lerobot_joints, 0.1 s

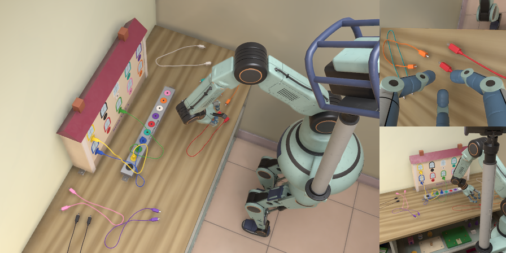R joints -17 41 107 -37 60 -19, 374 -5 869, -26 -60 -76, 32 69 -65, 25, tips 0 -20 146, 18 10 146, -18 11 147. Torso joints 288. Base. Camera 181 937 2420, 15 -47 -87, -93 -37 4
{"j1.pos": -17.2, "j2.pos": 41.0, "j3.pos": 107.4, "j4.pos": -37.0, "j5.pos": 60.2, "j6.pos": -19.0, "grip.pos": 18, "thumb_x.pos": 0.0, "thumb_y.pos": -20.4, "thumb_z.pos": 146.4, "index_x.pos": 18.1, "index_y.pos": 10.2, "index_z.pos": 146.1, "middle_x.pos": -17.9, "middle_y.pos": 10.5, "middle_z.pos": 146.6, "t1.pos": 287.9, "forward.pos": 0.0, "left.pos": 0.0, "turn_left.pos": 0.0}

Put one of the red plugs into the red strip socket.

{"j1.pos": -18.2, "j2.pos": 42.8, "j3.pos": 109.5, "j4.pos": -42.7, "j5.pos": 58.6, "j6.pos": -18.5, "grip.pos": 18, "thumb_x.pos": 0.0, "thumb_y.pos": -20.3, "thumb_z.pos": 146.4, "index_x.pos": 18.9, "index_y.pos": 10.4, "index_z.pos": 145.9, "middle_x.pos": -17.8, "middle_y.pos": 10.5, "middle_z.pos": 146.6, "t1.pos": 287.9, "forward.pos": 0.1, "left.pos": 0.1, "turn_left.pos": 0.0}
